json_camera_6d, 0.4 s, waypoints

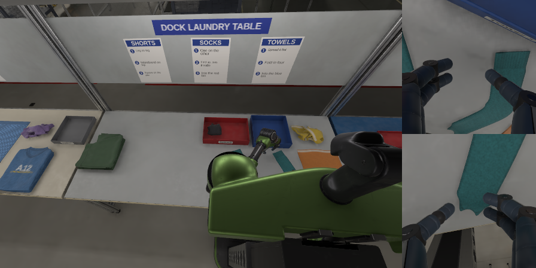R 536 348 1127, 5 56 83, 97 16 -16, 40, tips 0 -29 145, 12 28 146, -12 28 146. L 480 114 1272, 4 56 83, 97 -21 9, 46, tips 0 32 146, 12 -31 147, -12 -31 147. Base. Camera 1248, -5 -55 -83
{"right": {"position": [0.536, 0.348, 1.127], "rotation": [0.225, -0.814, 0.536, 0.973, 0.161, -0.164], "gripper": 0.040, "thumb": [0.000, -0.029, 0.145], "index": [0.012, 0.028, 0.146], "middle": [-0.012, 0.028, 0.146]}, "left": {"position": [0.480, 0.114, 1.272], "rotation": [-0.223, -0.803, 0.552, 0.974, -0.207, 0.092], "gripper": 0.046, "thumb": [0.000, 0.032, 0.146], "index": [0.012, -0.031, 0.147], "middle": [-0.012, -0.031, 0.147]}, "base": [0.000, 0.000, 0.000]}

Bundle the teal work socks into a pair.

{"right": {"position": [0.531, 0.347, 1.127], "rotation": [0.225, -0.814, 0.536, 0.973, 0.158, -0.169], "gripper": 0.039, "thumb": [0.000, -0.029, 0.145], "index": [0.012, 0.027, 0.146], "middle": [-0.012, 0.028, 0.147]}, "left": {"position": [0.475, 0.113, 1.273], "rotation": [-0.223, -0.802, 0.554, 0.974, -0.210, 0.088], "gripper": 0.045, "thumb": [0.000, 0.032, 0.146], "index": [0.012, -0.031, 0.147], "middle": [-0.012, -0.031, 0.147]}, "base": [0.000, -0.020, -0.002]}
